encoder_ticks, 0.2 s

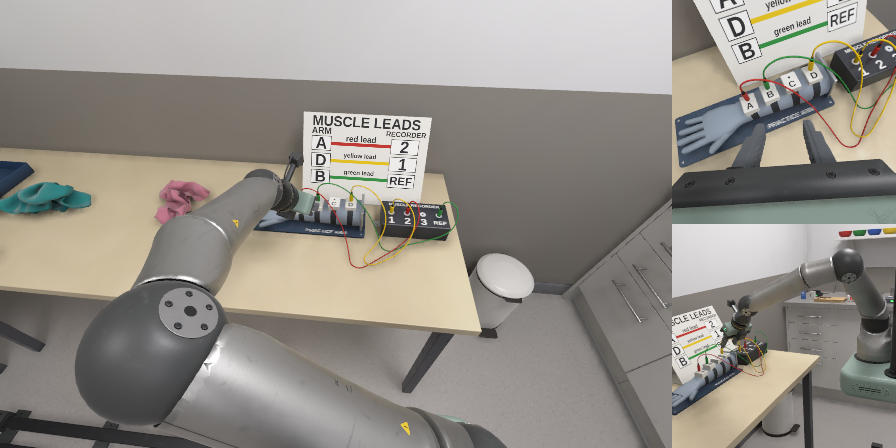R joints -89 50 -69 103 23 28 41, 559 293 195, 64 -21 -74, -32 -95 0, 45. Torso joints 506. Base. Head 6 47. Camera 12 158 717, 68 7 -73, 10 -99 0
1036,2619,1261,3225,2313,2368,2516,45,506,0,0,2048,2114,2583

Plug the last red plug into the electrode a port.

995,2610,1223,3257,2303,2384,2535,45,506,0,0,2048,2114,2583
